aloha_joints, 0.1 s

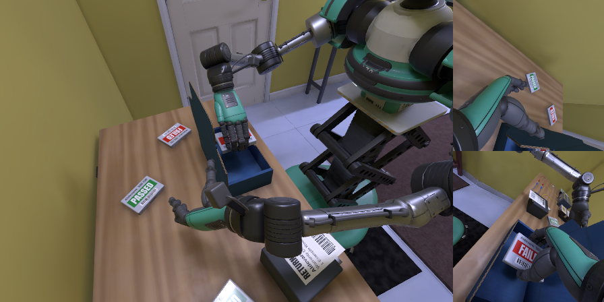R joints 70 16 -42 78 77 -90 -43, 553 -4 116, 1 0 -100, 1 100 0, 70, tips 14 7 125, 21 92 126, 4 93 125, -12 93 122, -27 90 109. L joints 74 34 -45 57 99 -59 60, 719 153 175, 2 -98 -22, -82 -14 56, 96, tips 15 12 123, 21 -106 124, 4 -106 125, -13 -107 122, -28 -104 102. Torso joints 206. Base. Camera 721 427 552, -20 -65 -73, -93 35 -6
[1.300, 0.596, -0.790, 0.992, 1.729, -1.027, 1.045, 1.00, 0.015, 0.012, 0.123, 0.021, -0.106, 0.124, 0.004, -0.106, 0.125, -0.013, -0.107, 0.122, -0.028, -0.104, 0.102, 1.227, 0.283, -0.737, 1.362, 1.342, -1.572, -0.754, 0.73, 0.014, 0.007, 0.125, 0.021, 0.092, 0.126, 0.004, 0.093, 0.125, -0.012, 0.093, 0.122, -0.027, 0.090, 0.109, 0.206, 0.000, 0.000, 0.000]

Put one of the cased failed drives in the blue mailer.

[1.300, 0.594, -0.790, 0.989, 1.729, -1.027, 1.043, 1.00, 0.015, 0.012, 0.123, 0.021, -0.106, 0.124, 0.004, -0.106, 0.125, -0.013, -0.107, 0.122, -0.028, -0.104, 0.102, 1.223, 0.283, -0.759, 1.334, 1.345, -1.543, -0.779, 0.58, 0.016, 0.035, 0.122, 0.020, 0.074, 0.126, 0.004, 0.086, 0.125, -0.012, 0.087, 0.122, -0.027, 0.091, 0.109, 0.207, 0.000, 0.000, 0.000]
